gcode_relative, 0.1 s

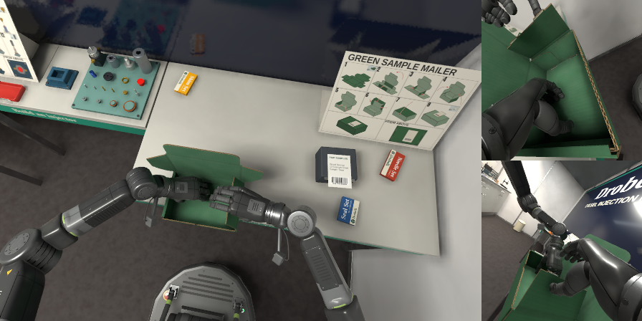R 445 -66 961, 8 62 -78, 10 77 63, 62, tips 15 8 125, 21 85 125, 4 86 125, -13 86 122, -27 88 110. L 478 59 818, 1 0 -100, -27 96 0, 53, tips 16 -13 125, 21 -80 126, 4 -80 126, -13 -81 122, -27 -83 109. Base. Camera 328 -133 1715, 33 6 -94, 18 -98 0

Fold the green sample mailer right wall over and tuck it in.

T1 G91 G1 X0.1 Y9.8 Z-6.4 A-1.8 B0.3 C0.1 S60.1
T2 G91 G1 X0.0 Y0.0 Z0.0 A0.0 B0.0 C0.0 S37.6
